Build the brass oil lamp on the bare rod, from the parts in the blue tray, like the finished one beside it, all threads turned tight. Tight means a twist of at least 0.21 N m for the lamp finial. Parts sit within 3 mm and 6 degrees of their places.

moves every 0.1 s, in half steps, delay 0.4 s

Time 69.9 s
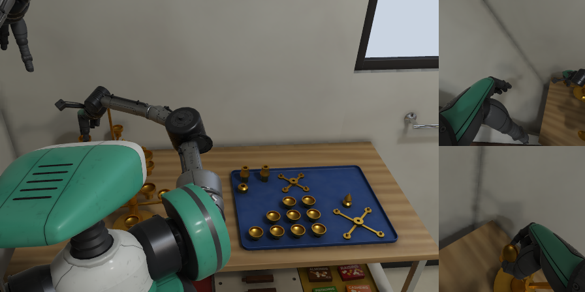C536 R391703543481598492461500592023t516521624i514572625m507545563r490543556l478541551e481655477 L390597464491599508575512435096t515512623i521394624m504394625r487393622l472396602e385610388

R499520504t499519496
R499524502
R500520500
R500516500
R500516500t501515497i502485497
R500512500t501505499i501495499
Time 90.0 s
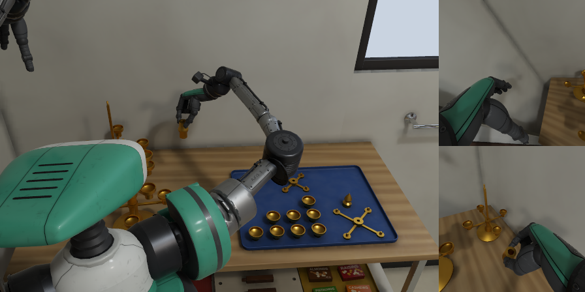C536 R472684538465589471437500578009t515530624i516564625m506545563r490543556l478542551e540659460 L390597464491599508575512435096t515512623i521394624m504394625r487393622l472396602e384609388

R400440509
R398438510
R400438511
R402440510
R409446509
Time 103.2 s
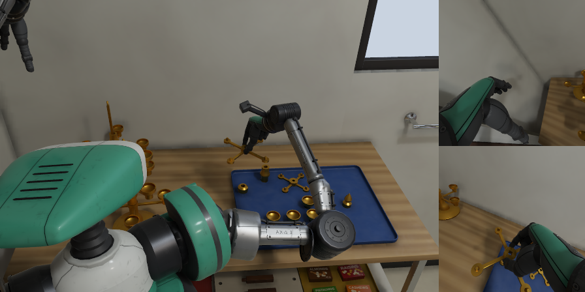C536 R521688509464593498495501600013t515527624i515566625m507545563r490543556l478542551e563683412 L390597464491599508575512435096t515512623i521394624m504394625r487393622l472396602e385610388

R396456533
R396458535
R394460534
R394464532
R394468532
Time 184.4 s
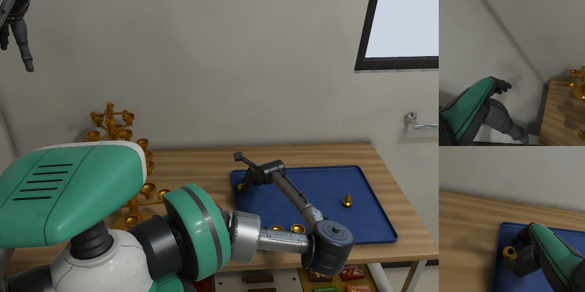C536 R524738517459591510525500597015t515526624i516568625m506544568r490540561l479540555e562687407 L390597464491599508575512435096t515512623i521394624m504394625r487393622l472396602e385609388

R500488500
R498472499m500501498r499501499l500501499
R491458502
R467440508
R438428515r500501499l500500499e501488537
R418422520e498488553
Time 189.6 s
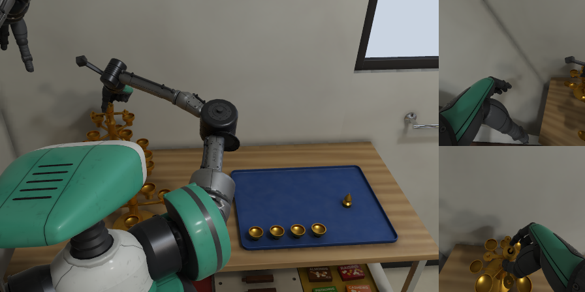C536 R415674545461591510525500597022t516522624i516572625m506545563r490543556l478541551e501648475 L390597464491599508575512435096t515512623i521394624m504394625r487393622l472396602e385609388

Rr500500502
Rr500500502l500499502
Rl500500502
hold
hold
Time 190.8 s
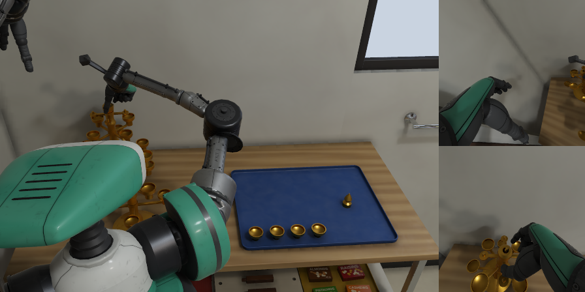C536 R418673544461591510525500597034t515513624i515580625m506544574r490541566l479539559e505648474 L389597464491599508575512435096t515512623i521394624m504394625r487393622l472396602e385609388

R601534454498480499500
R600538452498480499500
R600538452498480499500
R600538452498478499500
R600538452498478499500t500498500i500502500
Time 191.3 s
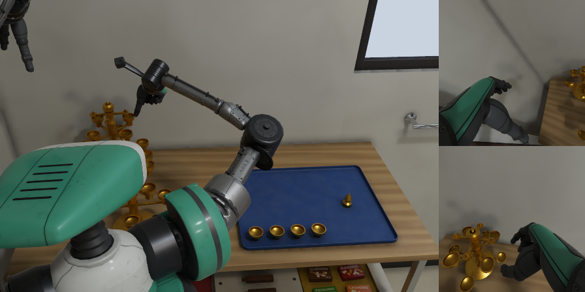C536 R445671534460591507516500599034t515513624i515580625m506544574r490541566l479539559e531655466 L390597464491599508575512435096t515512623i521394624m504394625r487393622l472396602e385609388

R600538452500478500500e556560413 Le502500501
R599538454500480500500i500502500
R597538453498478499500
R599538454499478498500
R600536452500480500500e516552417
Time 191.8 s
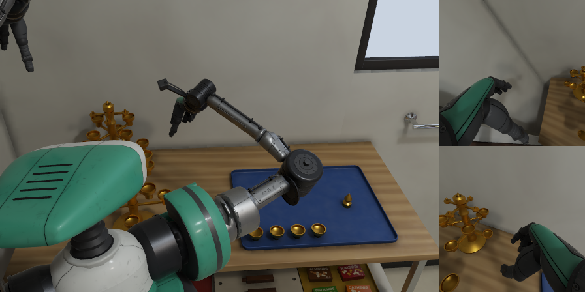C536 R470681521459591499497500600034t515513624i515580625m506544574r490541566l479539559e552669446 L390597464491599508575512435096t515512623i521394624m504394625r487393622l472396602e385609388

R600538452500480500500e508550422
R599538454498478499500e502546430
R599538454499478498500
R597536453499480498500
R600538452498480499500e494526451
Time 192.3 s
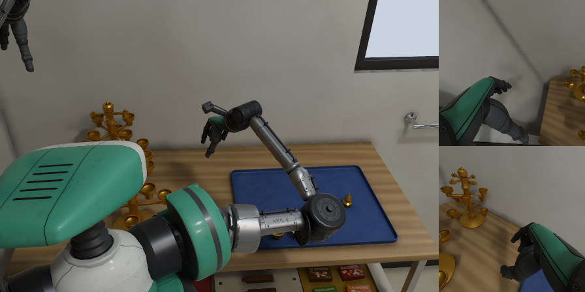C536 R493691510460591492481500598036t515512624i515582625m506544574r490541566l479539559e561683423 L390597464491599508575512435096t515512623i521394624m504394625r487393622l472396602e385609388

R599538454500478500500e492526459
R599538454500478500500e493520465
R599536454501478498500e495510472
R597536453499478498500e496506482
R597538453499480498500
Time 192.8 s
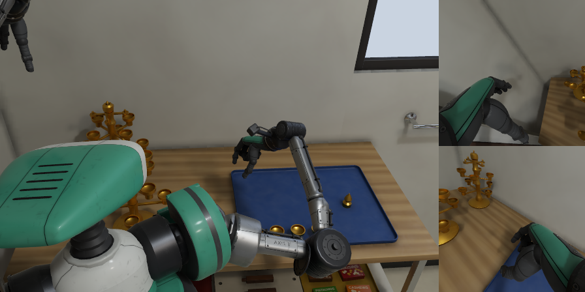C536 R521702496462591484462500592037t515512624i515582625m506544574r490541566l479539559e560693406 L390597464491599508575512435096t515512623i521394624m504394625r487393622l472396602e384609388

R597538453498480499500
R599538454498478499500e506480493
R597538453500478500500e515458498
R595540455501480498500e521438499
R588540457499482498500e517442507
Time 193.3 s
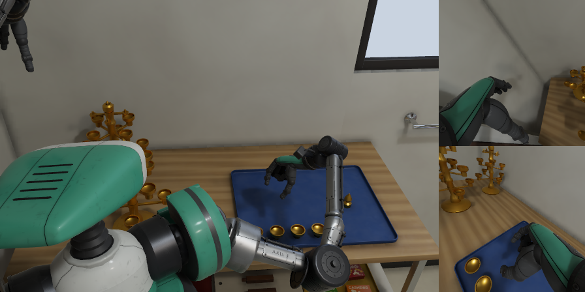C536 R544711484465591479446499584037t515512624i515582625m506544574r490541566l479539559e559696400 L390597464491599508575512435096t515512623i521394624m504394625r487393622l472396602e385609388

R566536470499486498500e509466515
R540534482501490498500e505486514
R519522491501494498500e502492507
hold
hold
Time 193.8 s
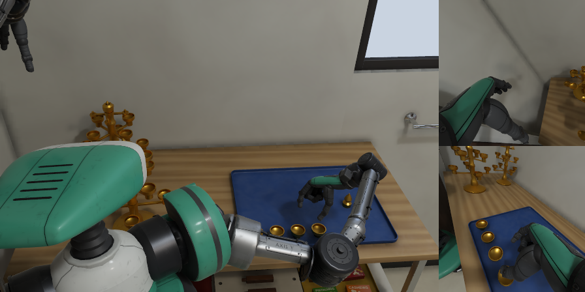C536 R569721472469591473432498574037t515512624i515582625m506544574r490541566l479539559e562686399 L390597464491599508575512435096t515512623i521394624m504394625r487393622l472396602e385610388

hold
R500516500
R500534500t500503500i500497500
R500542500t500509500i500492500
R500538500t500512500i500488500
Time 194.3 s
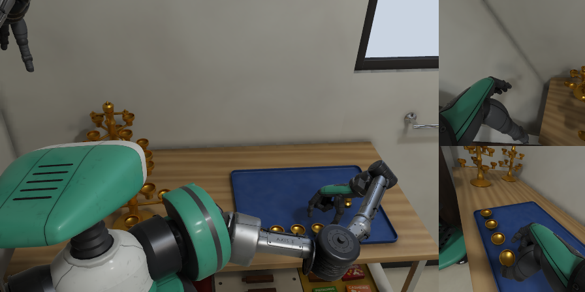C536 R577727468471591471428499569037t515512624i515582625m506544574r490541566l479539559e563684401 L390597464491599508575512435096t515512623i521394624m504394625r487393622l472396602e385609388

R500524500t500503500i500497500
Rt501509499i501491499m500500498r500500498l500501499
Rt502516497i502484497m500500497r500500497l501500497
Rt502519495i502481495m500500497l501500497
Rm500500497r500500497l501500497
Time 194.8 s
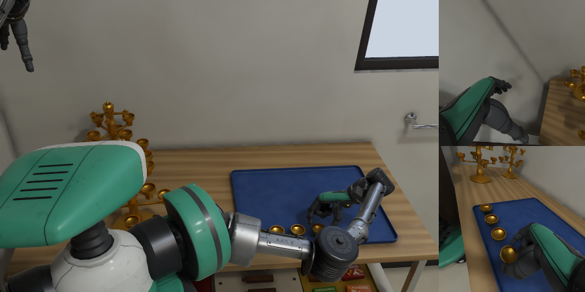C536 R577733468471591471428499569028t515517624i515577625m506544574r490541566l479539559e562686402 L390597464491599508575512435096t515512623i521394624m504394625r487393622l472396602e385609388

Rt501520495i502480495m500500497r500500497
Rm500500497r500500497l500500498
Rm500500497r500500497l500500498
hold
Rt502521495m500500497r500501497l500501498
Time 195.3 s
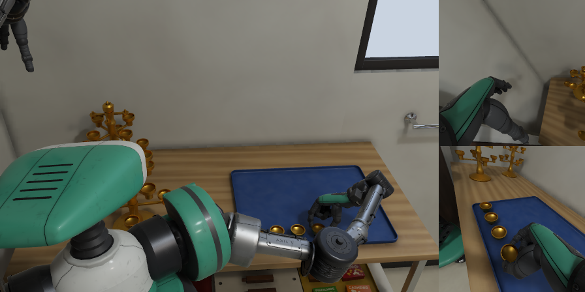C536 R577736468471591471428499569022t515521624i515572625m506544570r490540563l479539556e562686402 L390597464491599508575512435096t515512623i521394624m504394625r487393622l472396602e385609388

R498494499
R498476499m500500497
R493454502m500501498r499501498l500501499
R474432514
R450422526
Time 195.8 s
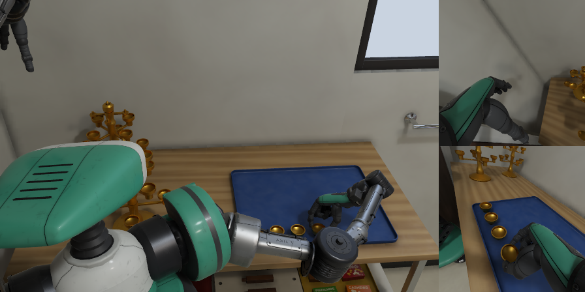C536 R577736468471591471428499569022t515521624i515572625m506544565r491541558l479540553e562686402 L390597464491599508575512435096t515512623i521394624m504394625r487393622l472396602e385609388

R426432537500502500500
R412448543
R405458547499504502500
R402460551
R402462551499504502500
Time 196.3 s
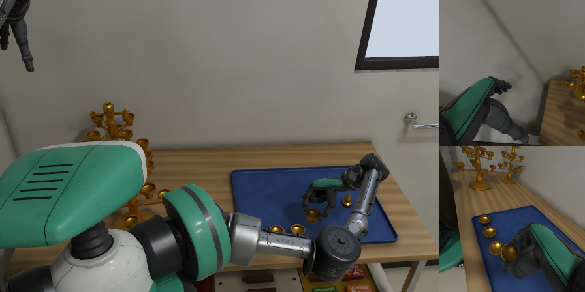C536 R570721472472592471428499569022t515522624i515572625m506545563r490542556l478541551e563683400 L390597464491599508575512435096t515512623i521394624m504394625r487393622l472396602e385609388

R404462549
R404462549e501496535
R404460549502502501500e500496539
R404460549502504501500e499494545
R404462549
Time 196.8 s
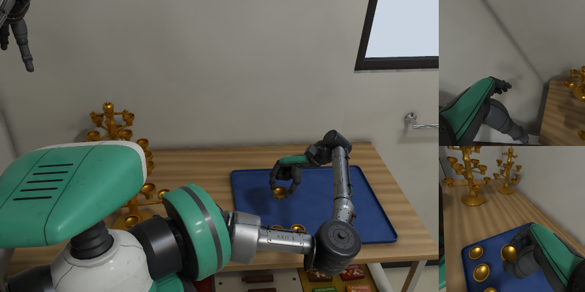C536 R546710485471591471430500571022t515522624i515572625m506545563r490542556l478541551e563681403 L390597464491599508575512435096t515512623i521394624m504394625r487393622l472396602e385609388

R402462549
R402462549500504500500
R402462549
R404462549
R404460549501502502500
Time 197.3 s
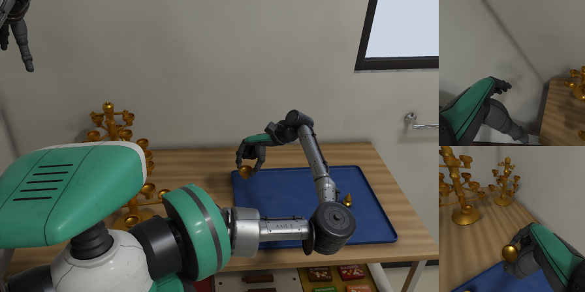C536 R523701496470591472431500573022t515522624i515572625m506545563r490542556l478541551e563679414 L390597464491599508575512435096t515512623i521394624m504394625r487393622l472396602e385610388

R404460549501504502500
R404462549502504501500
R404462549
R402462549502502501500
R402462549500504500500
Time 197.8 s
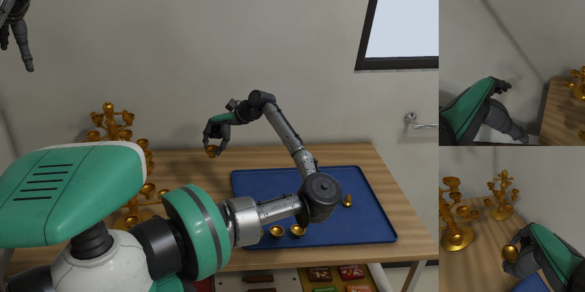C536 R496690511469591472433500574022t515522624i515572625m506545563r490542556l478541551e559673432 L390597464491599508575512435096t515512623i521394624m504394625r487393622l472396602e385610388

R404462549500504500500
R404460549e435470566
R404460549502504501500e430464562
R404460549e421464556
R405464547e416468552
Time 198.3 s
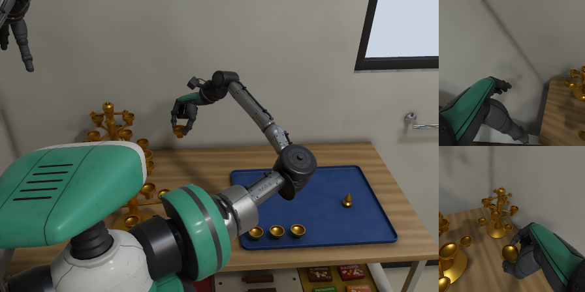C536 R471681524469591473435500576022t515522624i515572625m506545563r490542556l478541551e548667452 L390597464491599508575512435096t515512623i521394624m504394625r487393622l472396602e385610388

R404462549502502501500
R406462550502504501500
R411468547
R431484536
R455498523502502501500
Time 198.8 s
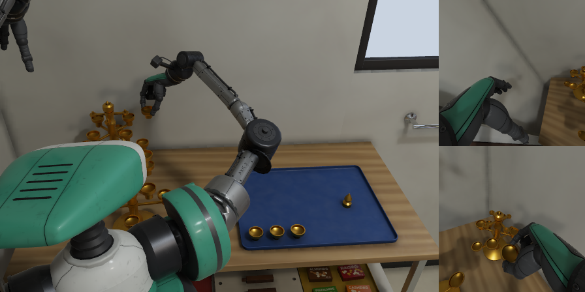C536 R446671537469591474436500577022t515522624i515572625m506545563r490542556l478541551e527658469 L390597464491599508575512435096t515512623i521394624m504394625r487393622l472396602e385609388

R480504513
hold
hold
hold
R502510499
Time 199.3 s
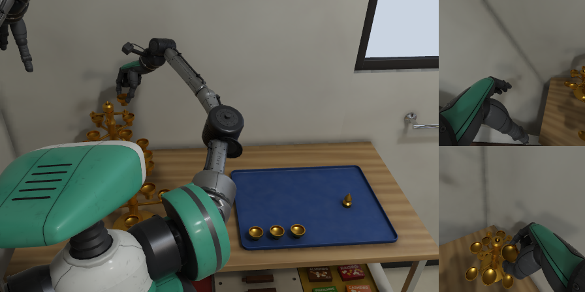C536 R428666547468591474437500578022t515522624i515572625m506545563r490542556l478541551e504653476 L389597464491599508575512435096t515512623i521394624m504394625r487393622l472396602e385609388

R503522497
R505526497
R502520499
R499518502
R499516502t502515497i502485497r500501500l500501500
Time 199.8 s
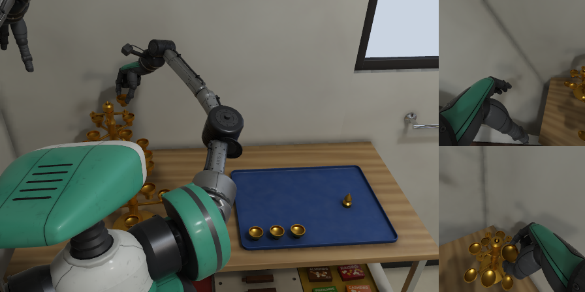C536 R428668547468591475438499578022t515522624i515572625m506545563r490542556l478541551e504653476 L390597464491599508575512435096t515512623i521394624m504394625r487393622l472396602e385609388

R499512502t501505499i501495499l500501500
Rt500499500i500501500r500499500l500499500
Rr500499500l500499500
Rt500498500i500502500
Rt500498500i500502500
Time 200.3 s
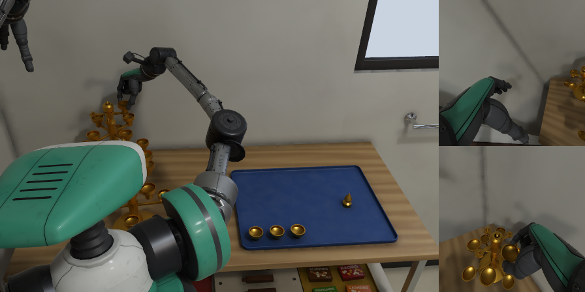C536 R428673547468591475438499578022t515521624i516573625m506545563r490542556l478542551e506656476 L390597464491599508575512435096t515512623i521394624m504394625r487393622l472396602e385609388

Rt500494500i500505500m500499502r500500501l501500501
Rt500493500i500507500m500499505r500499502l501498503
Rm500498507r500499506l501499505
Rm500499507
Ri499501500m500500506l500500502
Rr500500502l500500502
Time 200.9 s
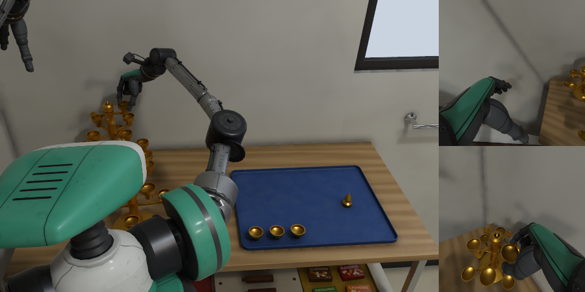C536 R428673547468591475438499578027t515518624i516576625m506545563r490541556l478541551e506656476 L390597464491599508575512435096t515512623i521394624m504394625r487393622l472396602e385609388

Rr500500502
Rm500500501r500500502
Rr500500502l500500502
Rr500500502
Rl501500501
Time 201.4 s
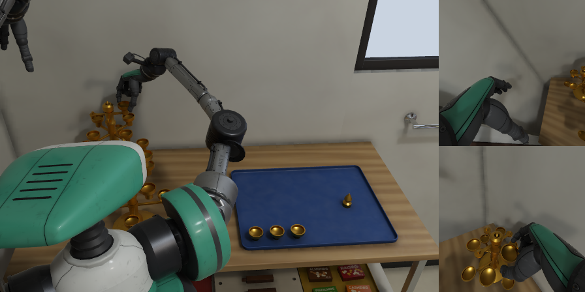C536 R428673547468591475438499578036t515512624i515582625m506543573r490540563l478539557e506656476 L390597464491599508575512435096t515512623i521394624m504394625r487393622l472396602e385609388

R504498501l501500501
R517492513
R535486524
R558494517502490499500e512494495
R578508502505480497500
R593524485505470495500
R594532471506466493500
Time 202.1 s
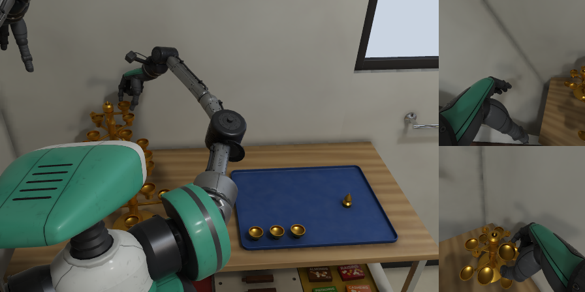C536 R430672549468591475438499578036t515512624i515582625m506543574r490540566l479539560e506656476 L390597464491599508575512435096t515512623i521394624m504394625r487393622l472396602e385609388

R595536463506464493500
R593538460506462493500
R593538462505462495500
R589538459507462496500
R582538447507462496500e558514470
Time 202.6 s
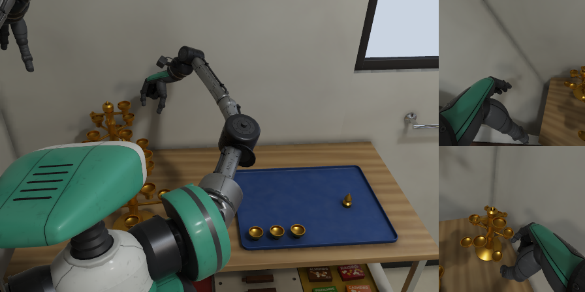C536 R452677546477594474422499563036t515512624i515582625m506543574r490540566l479539560e515658474 L390597464491599508575512435096t515512623i521394624m504394625r487393622l472396602e385610388

R573538434507462496500e565510459
R567538427507464496500e563514457
R562540421507464498500
R560540421507462498500
R560538421507462498500
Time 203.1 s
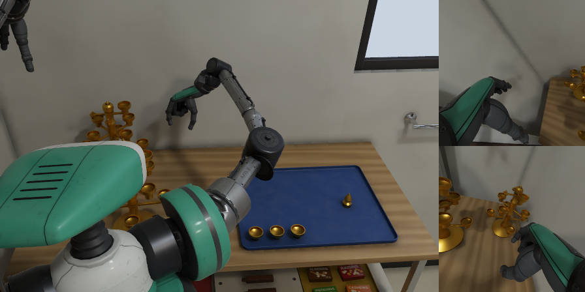C536 R475687535490596475406499534036t515512624i515582625m506543574r490540566l479539560e530664468 L390597464491599508575512435096t515512623i521394624m504394625r487393622l472396602e385610388

R563538419508464500500
R563538419508464500500
R561538419506462500500
R561538419506462502500
R562540421508464502500e536508433
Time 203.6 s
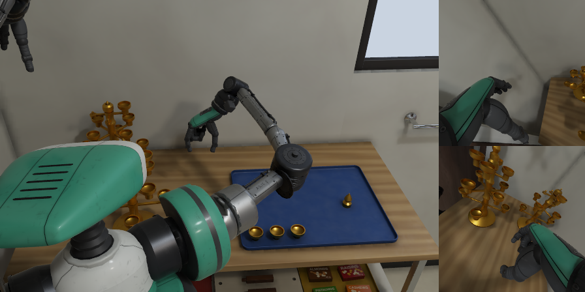C536 R491698515499598481400500501036t515512624i515582625m506543574r490540566l479539560e546668455 L390597464491599508575512435096t515512623i521394624m504394625r487393622l472396602e385609388

R563540419508464502500e533512428
R563540419508462502500
R563538419507462504500
R563540419505462503500
R562538421505464503500
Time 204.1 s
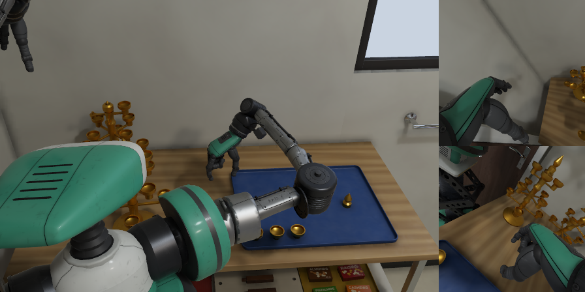C536 R507708495503599490405500469036t515512624i515582625m506543574r490540566l479539560e557669437 L390597464491599508575512435096t515512623i521394624m504394625r487393622l472396602e385610388

R562538423505464503500e511508426
R558538428505468503500e506498429
R540538449503476503500e503482451
R524536471499486502500e501482480
R509520490
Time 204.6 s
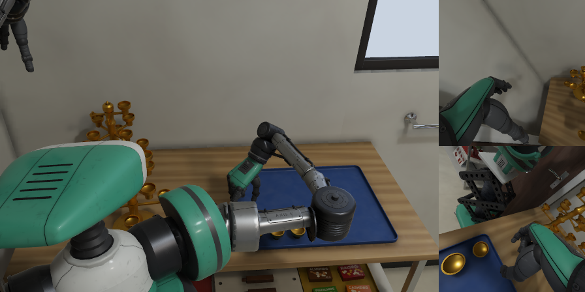C536 R523718474501600498420500440036t515512624i515582625m506543574r490540566l479539560e563670417 L390597464491599508575512435096t515512623i521394624m504394625r487393622l472396602e385609388

R503508497500498500500
hold
hold
R498516499
R498536499t500503500i500497500
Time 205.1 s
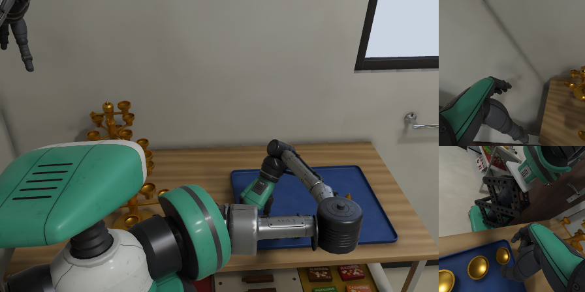C536 R530726465499600500430499428036t515512624i515582625m506543574r490540566l479539560e564668406 L390597464491599508575512435096t515512623i521394624m504394625r487393622l472396602e385609388

R498544499t500508500i500492500
R500538500t500512500i500488500
R500522500t500503500i501497500
Rt500508499i501492499m500500498r500500498l500500498
Rt501515497i502486497m500500497r500500497
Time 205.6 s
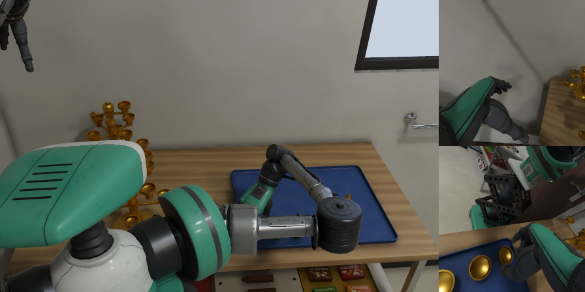C536 R530731465499600500430500428034t515513624i515581625m506543574r490540566l479539560e564668407 L390597464491599508575512435096t515512623i521394624m504394625r487393622l472396602e384609388

Rt501519496i502482496m500500497r500500497l501500497
Rm500500497r500500497
Rt502520496i502480495m500500497r500500497l501501498
Rm500500497r500500497l500500498
Rm500500497r500500497l500500498
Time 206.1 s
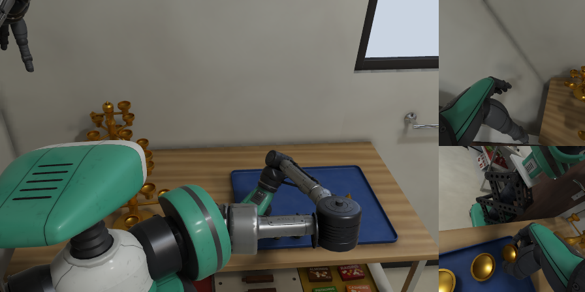C536 R530735465499600500430500428022t515521624i515573625m506543572r490540564l479539558e564669408 L390597464491599508575512435096t515512623i521394624m504394625r487393622l472396602e384609388

R500500500
Rm500500497r500501497l500501498
hold
hold
R493478504500502500500t501519495m500501498r500501498l500501498
R483456510500506500500
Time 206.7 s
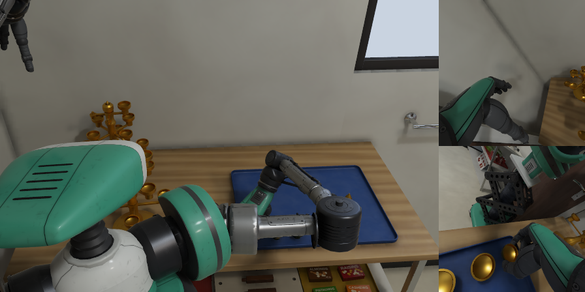C536 R530735465499600500430500428021t515522624i515573625m506543567r490540559l479540554e564669408 L390597464491599508575512435096t515512623i521394624m504394625r487393622l472396602e384609388

R461438523500516500500
R441430534500524500500m500501499r499502499
R427430543500530500500e497508536
R419436547500534500500
R417438549500534500500
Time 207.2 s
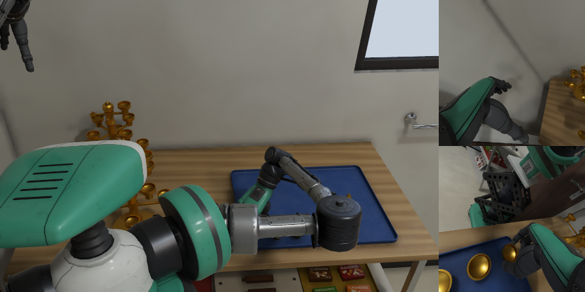C536 R529731466499600501429500430022t515522624i515573625m506544563r490541556l478541551e564668408 L390597464491599508575512435096t515512623i521394624m504394625r487393622l472396602e384609388

R417436549500534500500
R417436549500534500500
R417438549502534501500
R417438549501534502500
R417438549501536502500
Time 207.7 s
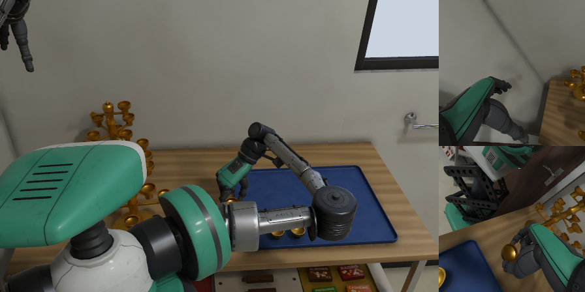C536 R511714477500600500413500450022t515522624i515573625m506545563r490543556l478542551e563669417 L390597464491599508575512435096t515512623i521394624m504394625r487393622l472396602e385609388

R417438549500536500500
R415440550502534501500
R412442551502536501500
R412444551502536501500
R412448551502536501500
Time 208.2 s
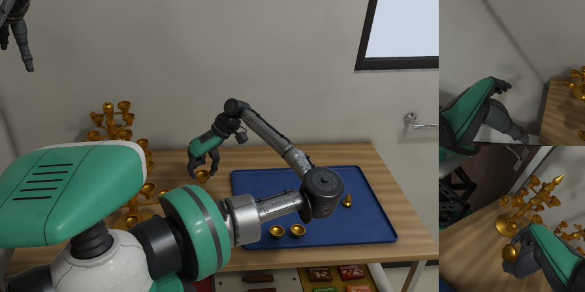C536 R489698489500600500402500479022t515522624i515573625m506545562r490543556l478542551e559668433 L390597464491599508575512435096t515512623i521394624m504394625r487393622l472396602e385609388

R412450553502538501500
R410454553502538501500
R409456555502538501500e427478566
R407460556502538501500
R407460556502540501500
